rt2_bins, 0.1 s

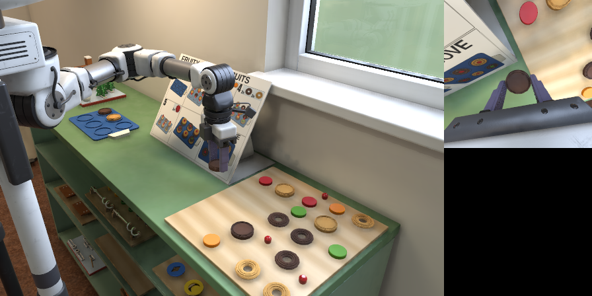R 562 -249 81, 1 0 -100, -40 -92 0, 50. Camera -80 -787 560, 69 56 -46, 63 -77 0

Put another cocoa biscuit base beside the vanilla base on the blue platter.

0 130 147 128 127 128 133 145
